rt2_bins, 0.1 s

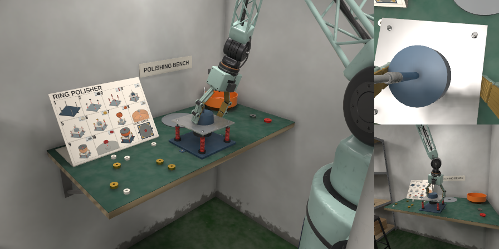R 787 -305 113, 27 19 -95, 1 -98 -19, 149. Base. Camera -85 608 625, 68 -62 -39, -67 -74 1

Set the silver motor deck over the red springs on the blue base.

0 128 128 126 127 128 128 67 128 128 128
